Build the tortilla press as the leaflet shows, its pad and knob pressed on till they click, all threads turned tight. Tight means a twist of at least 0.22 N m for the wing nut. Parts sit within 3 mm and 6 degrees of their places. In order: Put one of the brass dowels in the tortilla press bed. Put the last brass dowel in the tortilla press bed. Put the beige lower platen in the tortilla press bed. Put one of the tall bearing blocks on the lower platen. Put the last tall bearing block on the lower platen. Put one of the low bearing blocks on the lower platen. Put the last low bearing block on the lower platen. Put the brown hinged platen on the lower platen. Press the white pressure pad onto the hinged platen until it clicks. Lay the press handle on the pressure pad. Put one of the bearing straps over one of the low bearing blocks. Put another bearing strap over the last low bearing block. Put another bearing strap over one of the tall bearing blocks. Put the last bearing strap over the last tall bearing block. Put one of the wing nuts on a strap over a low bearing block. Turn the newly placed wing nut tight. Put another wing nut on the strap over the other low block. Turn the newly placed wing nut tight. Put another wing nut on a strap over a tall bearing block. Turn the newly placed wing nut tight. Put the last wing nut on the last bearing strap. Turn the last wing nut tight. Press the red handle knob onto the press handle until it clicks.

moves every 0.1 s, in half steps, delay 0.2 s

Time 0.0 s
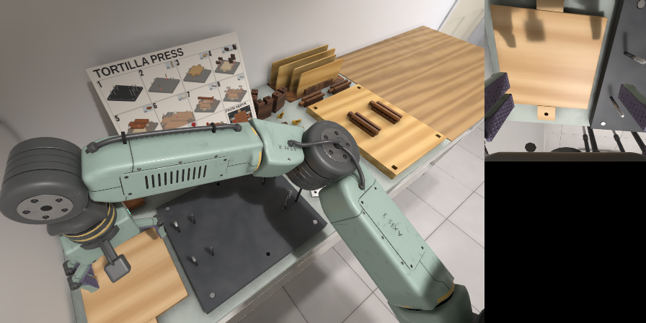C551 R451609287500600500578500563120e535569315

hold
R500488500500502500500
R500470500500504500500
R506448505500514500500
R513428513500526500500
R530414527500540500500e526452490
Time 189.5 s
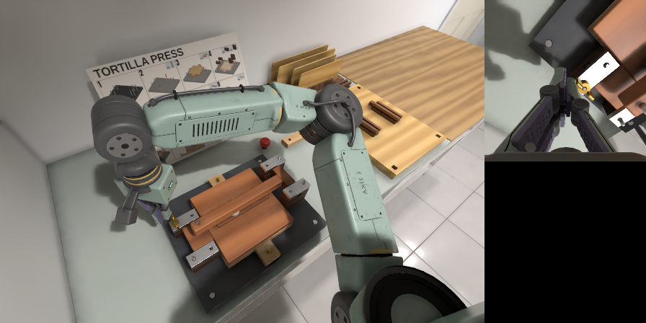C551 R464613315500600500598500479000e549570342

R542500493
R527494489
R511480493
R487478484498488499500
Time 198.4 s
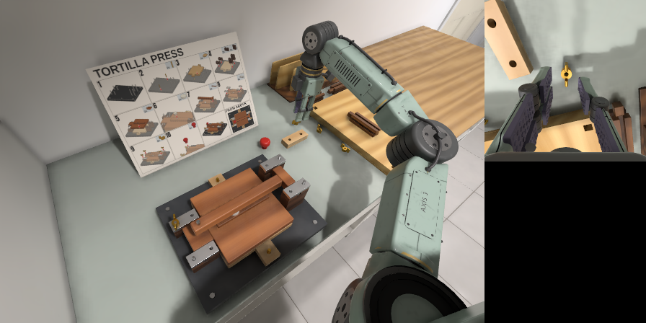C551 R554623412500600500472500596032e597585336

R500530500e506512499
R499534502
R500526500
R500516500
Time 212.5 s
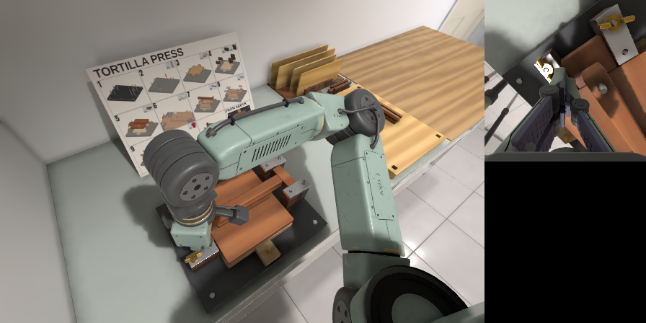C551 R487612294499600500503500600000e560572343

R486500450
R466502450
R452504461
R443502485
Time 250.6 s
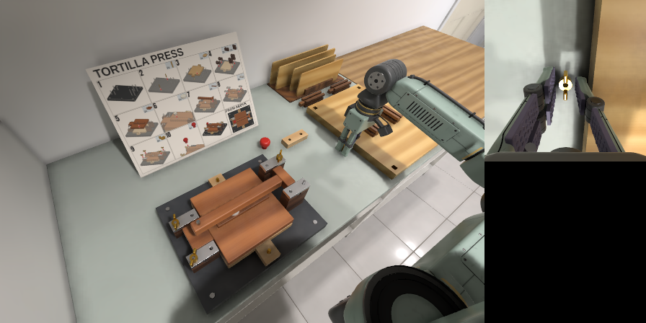C551 R589631380500600500584500554018e632586302

hold
hold
hold
hold
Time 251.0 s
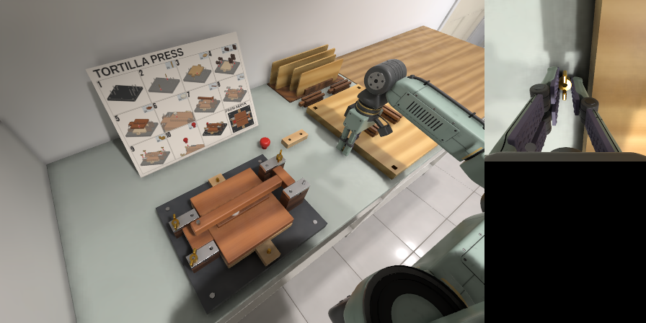C551 R589631380500600500584500554014e632586302

hold
hold
R500482500
R500462500500496500500
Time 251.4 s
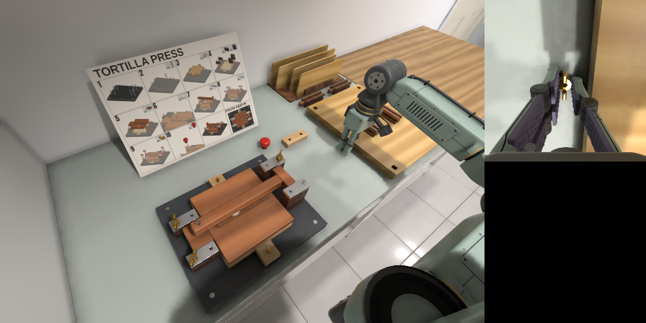C551 R589631380500600500584500554014e632586302

R497436497500482500500e490466502
R492416491500470500500e485434493
R484398485500456500500e482428491
R474392474500444500500e481446495
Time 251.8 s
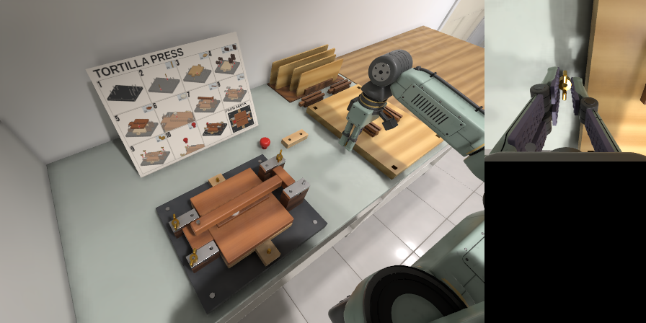C551 R589621380500600500579500562014e630578302

R463394463500432500500e483460499
R454402452500426500500e484468500
R442418441498424499500e487478503
R433438430498422499500e490482502
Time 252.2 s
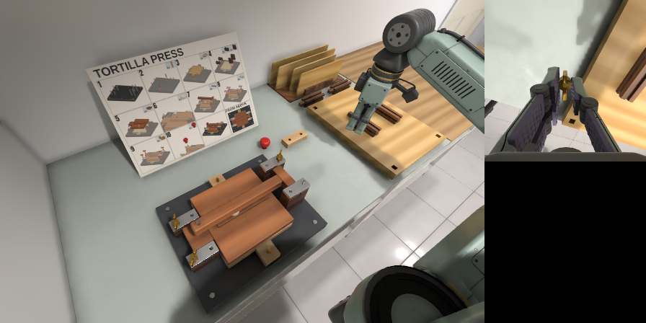C551 R581595372500600501537499593014e627568301

R422462422497420500500e493472489
R418486416497422500500e495484493
R415498414499424502500e495504509
R414502415499428502500e491512524
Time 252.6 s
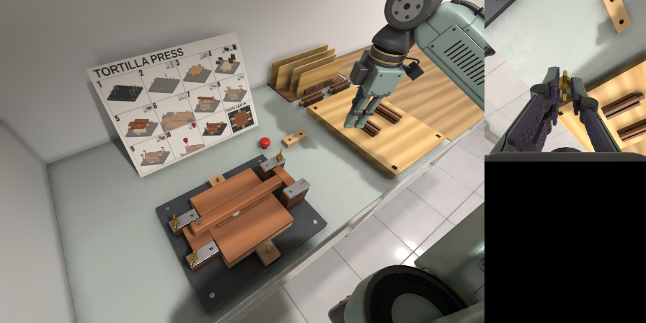C551 R567586357501600501487500599014e625563300

R419502419497438500500e486506530
R425504421497446500500e482504532
R439510438496462502500e483504527
R454516452496472502500e485504522
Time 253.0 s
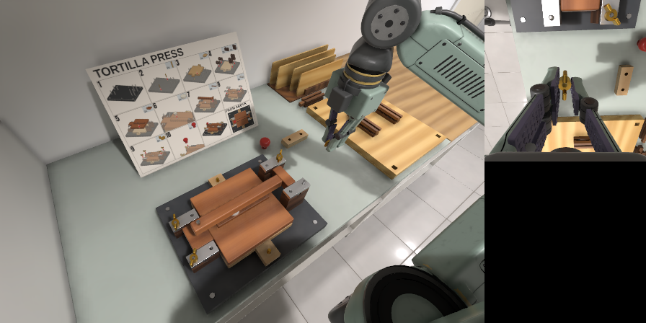C551 R549586339501600501440500580014e622564305

R468522469499484502500
R484524485499492502500
R495516493
R498506499
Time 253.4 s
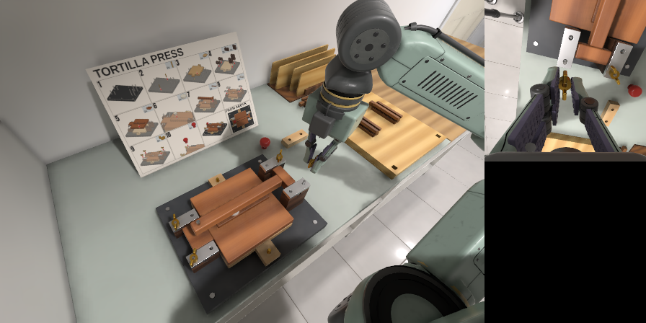C551 R540589330501600500426500567014e620565308

hold
hold
R500512500
R500524500
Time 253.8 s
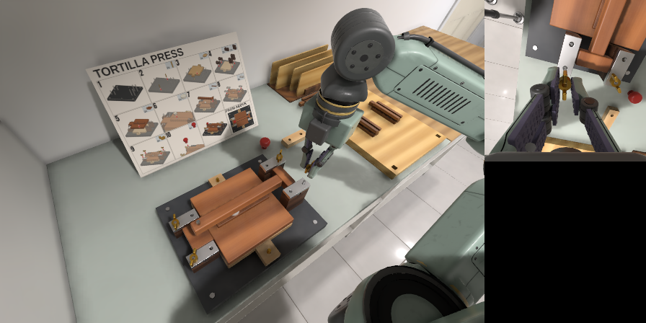C551 R540591329500600499425500567014e620566309

R500534500
R500536500e510514498
R500530500
R500520500
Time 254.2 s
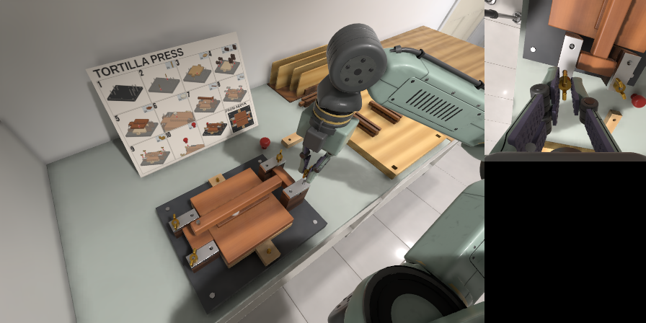C551 R540598329500600499425501567014e622569309

R500514500
R500510500
R500506500
R500506500
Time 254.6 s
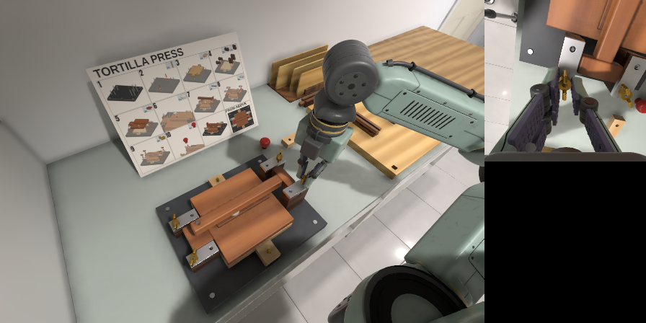C551 R540601329500600500425500567014e622571309

R500508500
R500510500
R500508500
R500506500502506501500
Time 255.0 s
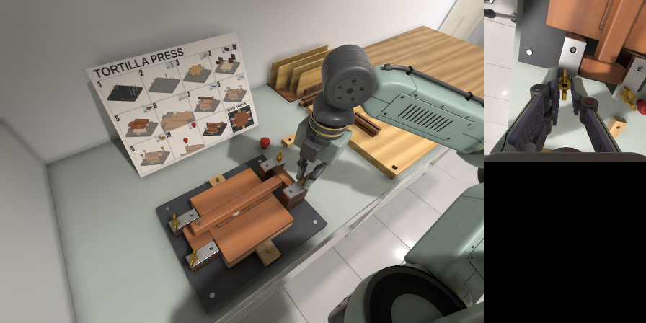C551 R540603329500600499425500567014e623572309

R500504500503546500500e506470474
R500504500501588498500e505438450
R501504498500610500500
R501504498500614500500e501468470
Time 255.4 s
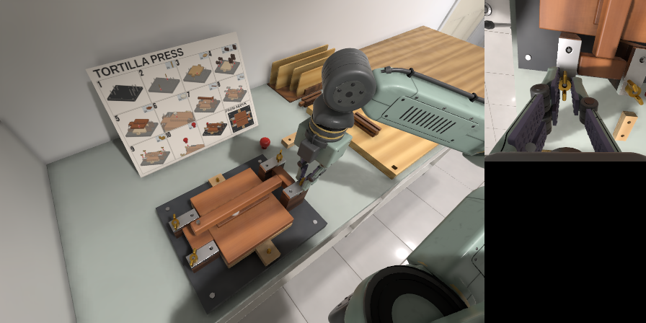C551 R540603329500600500451500587013e624565304

R501504498498610499500e500500500
R501504498498604499500e499504504
R500504500500568500500
hold
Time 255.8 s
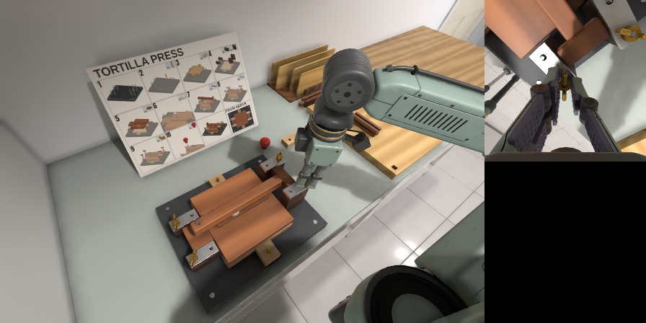C551 R540603329500600500530500596013e624562301

hold
hold
R500504500500502500510
hold
hold
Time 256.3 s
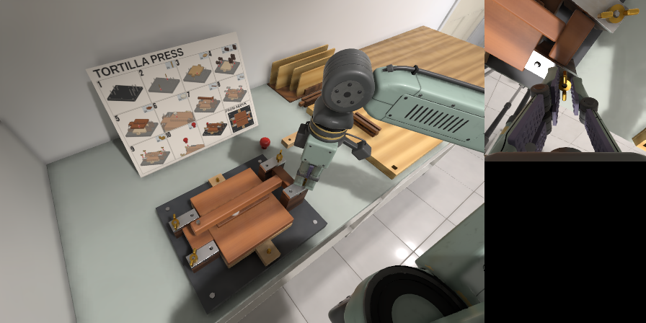C551 R540603329500600500540500592013e624561300

hold
hold
hold
R500490500
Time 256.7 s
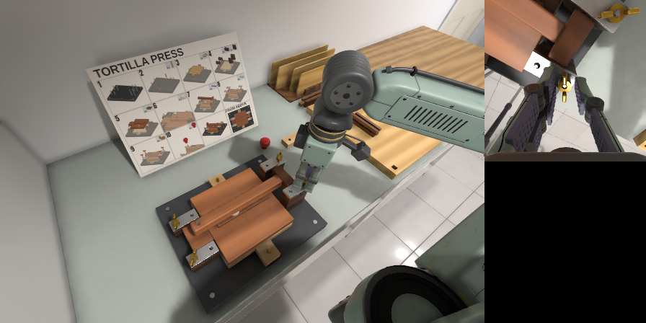C551 R540604329500600500540500591024e624561300

R500474500
R503470503500488500500
R509478508500468500500
R524490514498454499500
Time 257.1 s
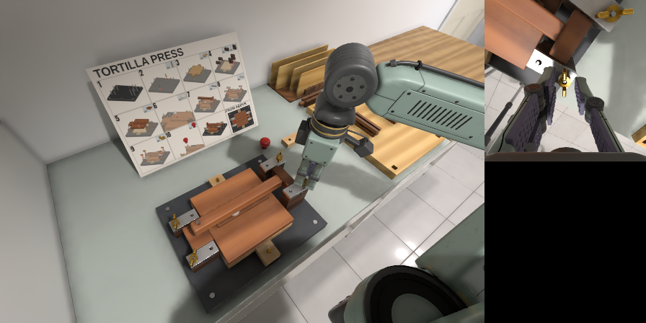C551 R540600329500600500537500593024e623561300

R542498521500450500500e518546509
R541502520500460500477e519530492
R521502509500482500500e509510492
Re500498497
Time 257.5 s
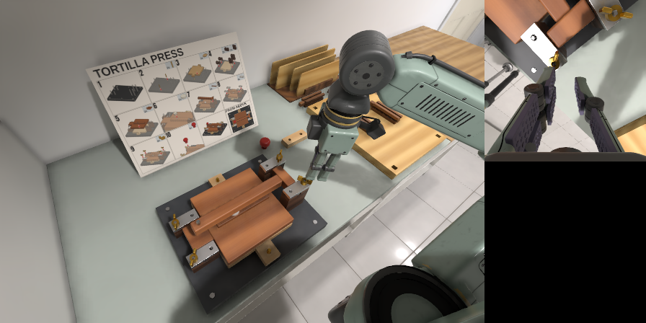C551 R548598333500600500505500600023e627569302

hold
hold
hold
R500506500
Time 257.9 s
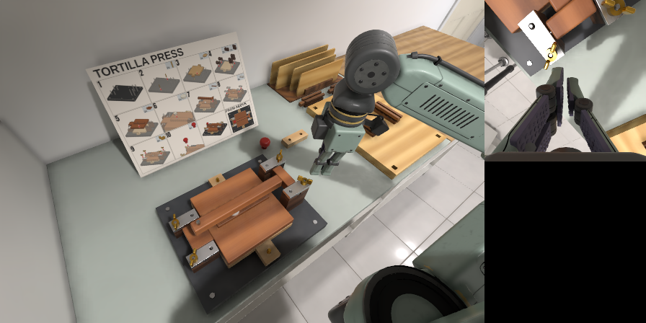C551 R548598333500600500503500600000e627569302

R500516500
R501516496
R504508485
R499502469
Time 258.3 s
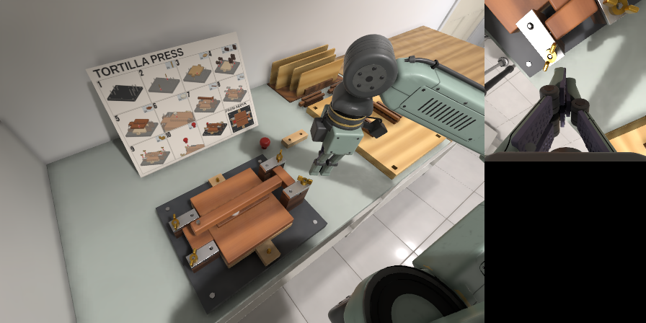C551 R548601333500600500503500600000e627570302

R485500455
R466500452
R454500465e476466511
R446500487
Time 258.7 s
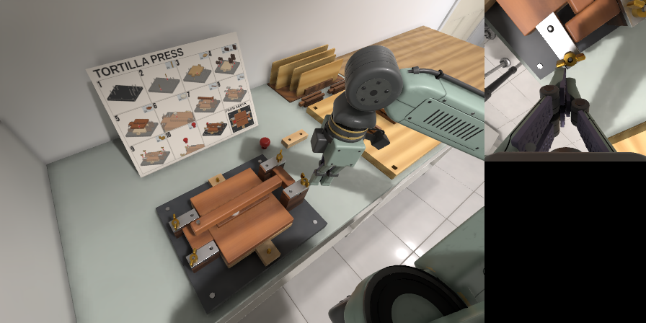C551 R545601325500600500503500600000e627569300

R444500509
R448500530
R464502548
R483502550e480496522
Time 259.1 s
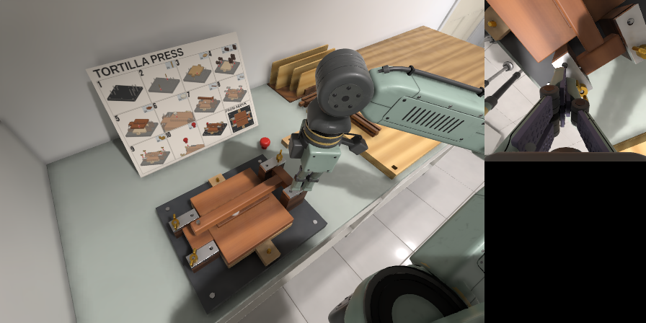C551 R534601326501600500503500600000e619562307

R502500542
R524500527
R551500510
R568500501e545526460
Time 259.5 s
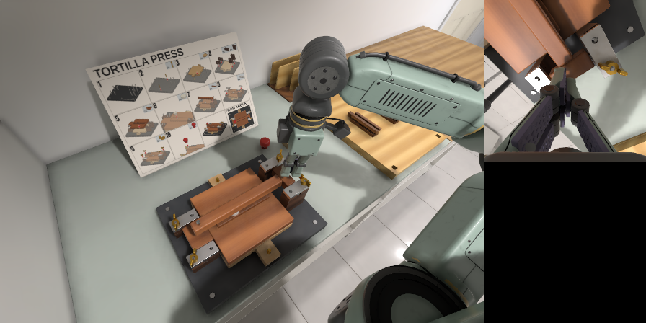C551 R533601335500600500503500600000e617563310

R577508497e548528454
R560506489
R534502476
R506498461
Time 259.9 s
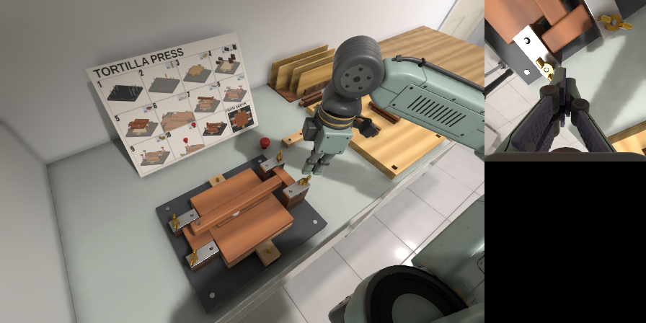C551 R547602334499600500503500600000e627569301

R486498450
R468500451e488476498
R451500465e474466513
R445500489
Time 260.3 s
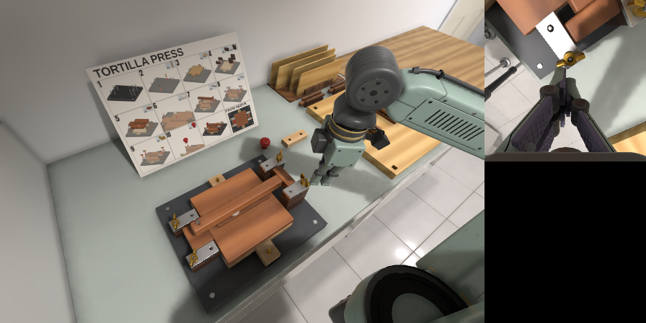C551 R545601325500600500503500600000e628567299

R444500509
R449506528
R462502547e464486535
R481502552e477494522
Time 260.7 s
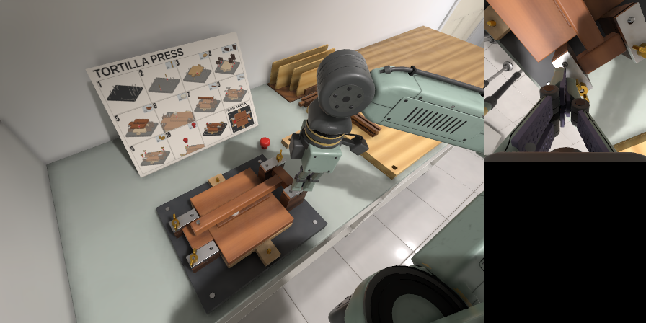C551 R534601325500600500503500600000e619561306

R500500544
R525500530
R550500512
R567500500e545524460
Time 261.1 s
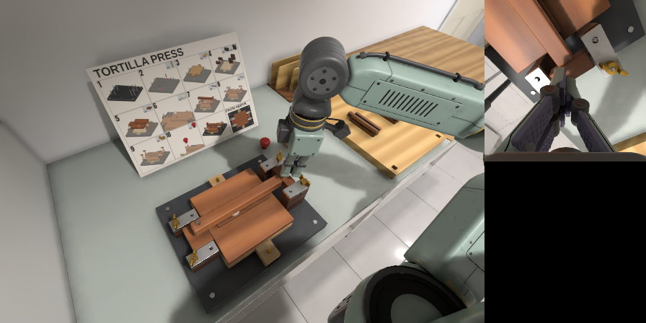C551 R533601334500600499503501600000e617562309

R577508497e549528452
R560504489
R534500476
R506500464
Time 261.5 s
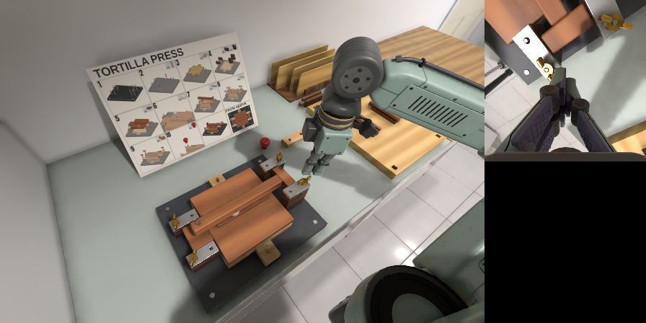C551 R547602334499600500503500600000e627567300

R482500452
R475502457
R485504477
hold
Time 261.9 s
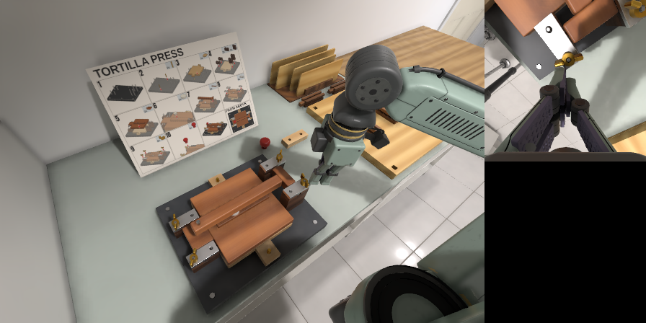C551 R546602325500600500503500600000e628567298

hold
hold
hold
R478500490e488482506
R455500482e475470516
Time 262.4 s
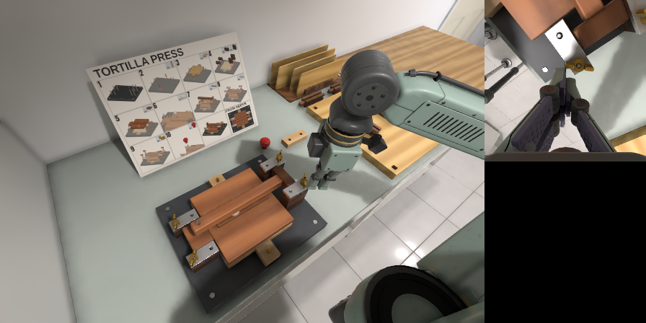C551 R546602325500600500503500600000e628566298

R444500496
R445502517e457490553
R457502540e461512564
R471500551e470514550
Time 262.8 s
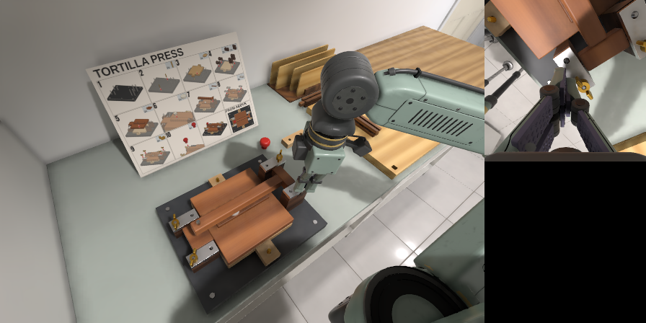C551 R534602325500600500503500600000e621561305

R491502547
R510500539
R538500520
R562500503e542512454
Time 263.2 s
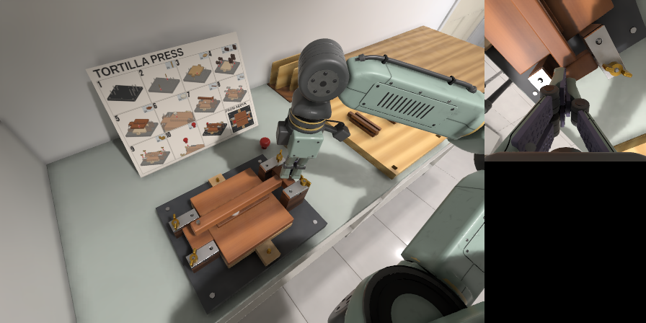C551 R532602334500600499503501600000e617564312

R575500496e548510441
R572504494e545520447
R547502484
R518502471
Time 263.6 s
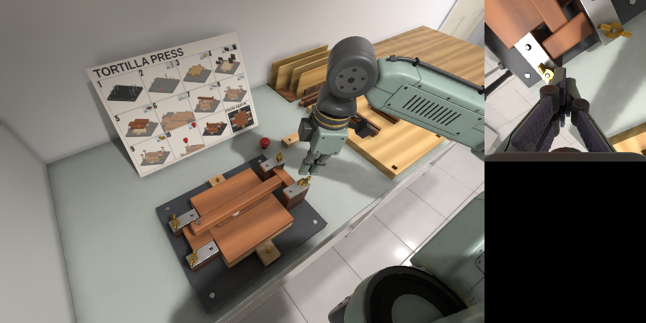C551 R546602334499600500503500600000e626568302

R494502457
R477504446
R460506455
R446502475
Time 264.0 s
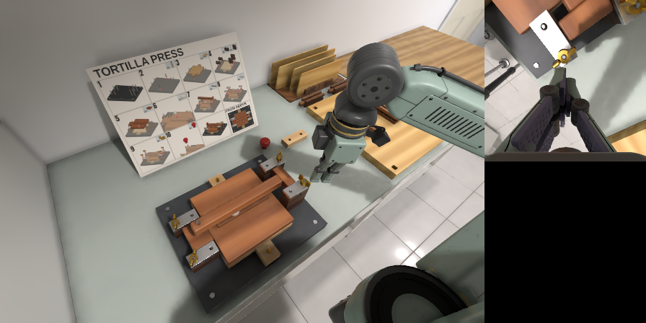C551 R547601326500600500503500600000e628568298

R443500498e459476544
R445502517
R456504539
R470500550
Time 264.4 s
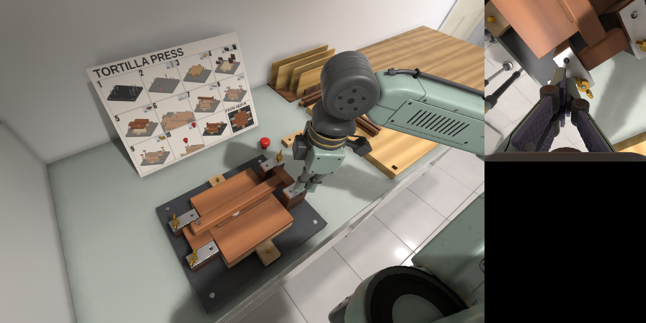C551 R534602325501600500503500600000e621563306

R485490534
R498478512502506501523
R518484497503534500500
R535496492500566500500e526496464
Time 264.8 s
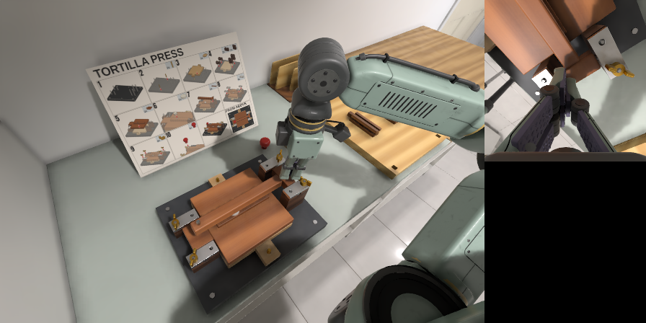C551 R531599331500600500505500600000e616561311

R540500491500582500500e532496454
R538500492500576500500e529506464
R523498493500546500500e517512485
R508500499500518500500e507508498
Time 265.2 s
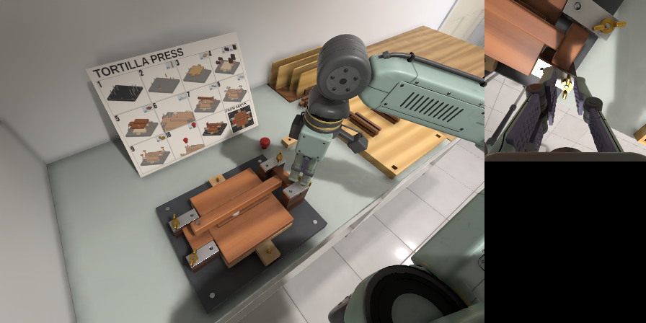C551 R539599329500600500555500583023e622560302

hold
hold
R501512498
R501522498
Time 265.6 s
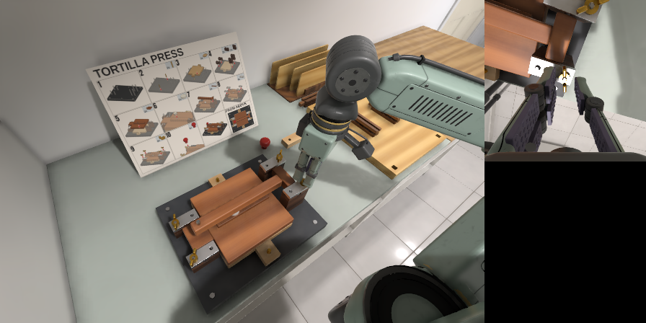C551 R540599329500600500562500579023e623561302

R500524500
R500520500
R500514500
R500506500500500500477
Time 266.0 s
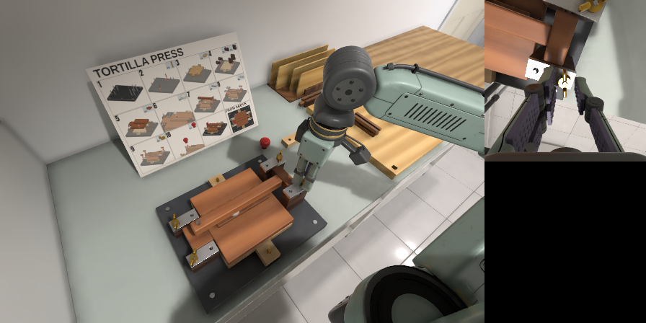C551 R540603329500600500562500579023e624564302

hold
hold
hold
hold
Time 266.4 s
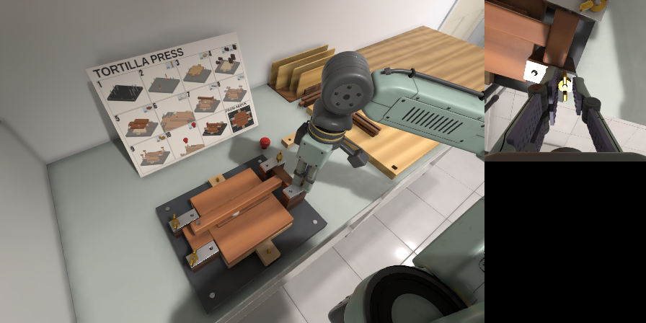C551 R540604329500600500562500579014e624564302

hold
hold
hold
R500500500500508500500
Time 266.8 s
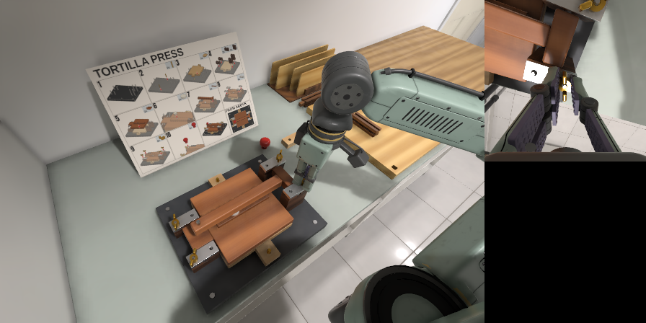C551 R540604329500600500562500579013e624564302

R500500500500546500500e499488489
R500500500500586500500e498482486
R500500500500604500500e501490493
R501500498500608500500e500504503
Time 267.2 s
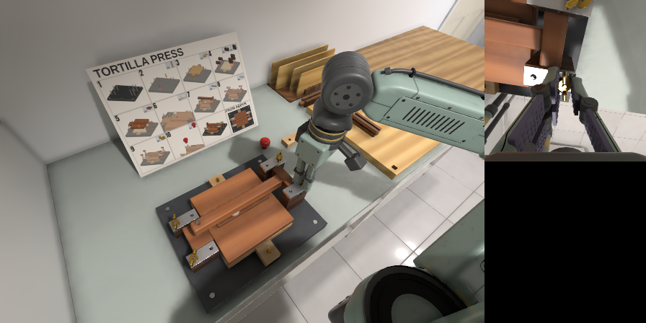C551 R540604329500600500584500554013e624562300

R501500498500610500500e500502500
R500500500500610500500e500498497
R498500499500610500500e499500502
R498500499500610500500e500500500
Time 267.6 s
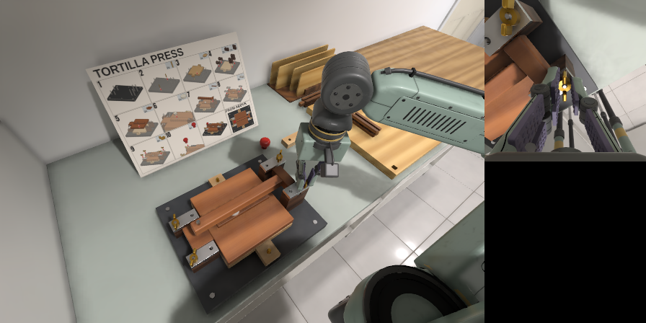C551 R540604329500600500594500466013e624562300

R498500499500612500500e502502501
R498500499500608500500e501506506
R498500499500588500500e500502503
R500500497500564500500
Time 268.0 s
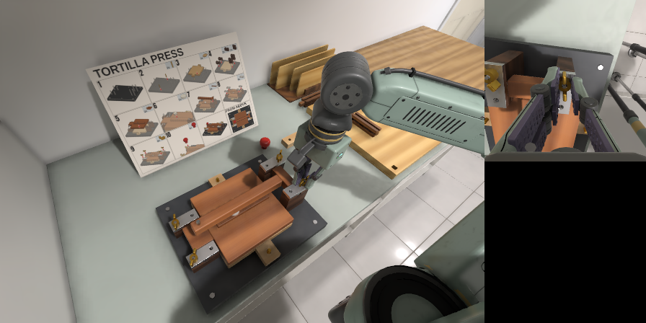C551 R540604329500600500549500413014e624562301

R500500497500536500500
R500500497500516500500
hold
hold
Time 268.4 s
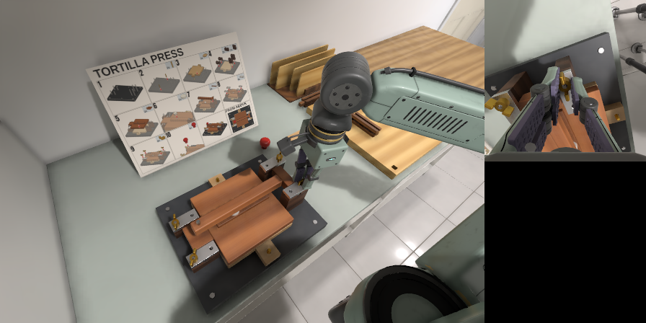C551 R540604329500600500522500402013e624560299

R498500499500502500511
hold
hold
R500500500
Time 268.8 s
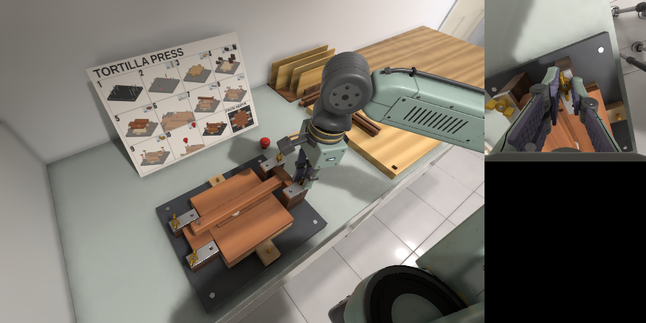C551 R540604329500600500521500402019e624560299

hold
hold
hold
R500480500e497512516
R498462506500498500504
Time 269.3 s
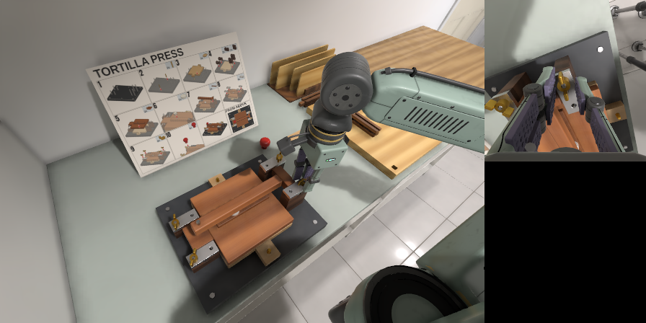C551 R540604329500600500521500402024e624560299

R489458532500496500500
R480464563500492500511
R472480593500486500500
R466494609500482500514
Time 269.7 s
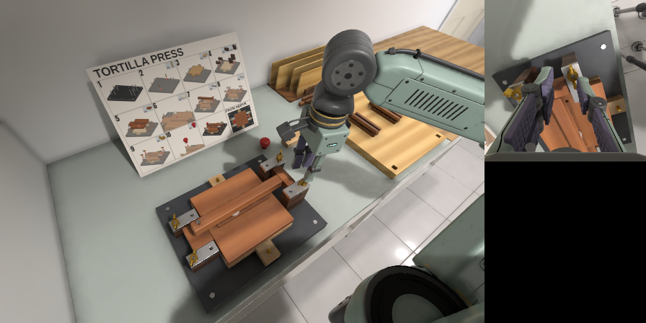C551 R538596335500600500524500403032e619560305

R464504615500480500500
R464512615501478498511
R466528609503478500500e444520560
R467546602503478500500e450526552
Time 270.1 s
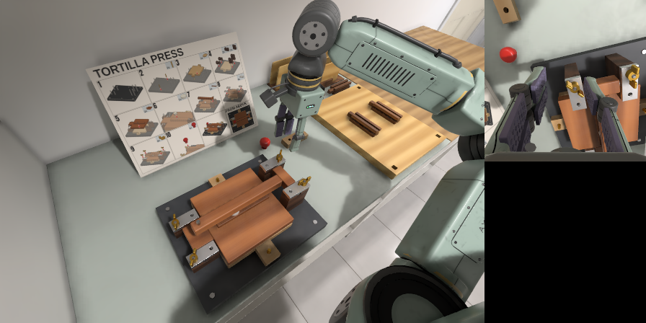C551 R529597363501600499540499408051e606562320

R473562588503480500500e460536547
R478572569502484501500e473542537
R486570546503488503500e488538524
R491564527504492501500
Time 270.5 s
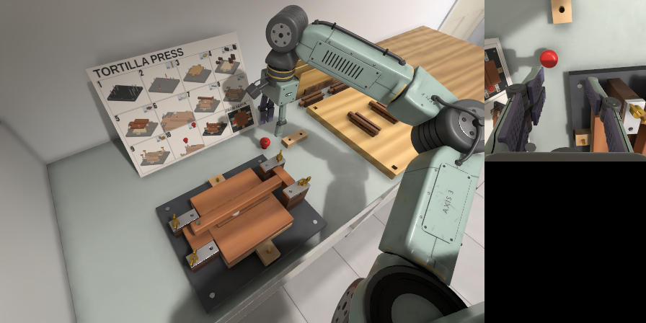C551 R524608379501600498551498414051e597569331

R496548512503494500500
R498534506
R500518503
hold
